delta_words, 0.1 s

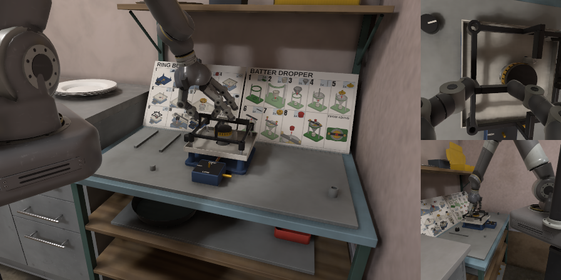R -14 288 898, 29 94 18, 92 -23 -31, 38, tips 0 -31 175, 30 94 176, 0 30 178, -30 96 176. Base. Camera 1231, 1 39 92, 100 -2 0

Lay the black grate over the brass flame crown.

R down 3 tipnear 1 tipright 2 close 15t500523493i500500500m500463484r500500500 B500500500
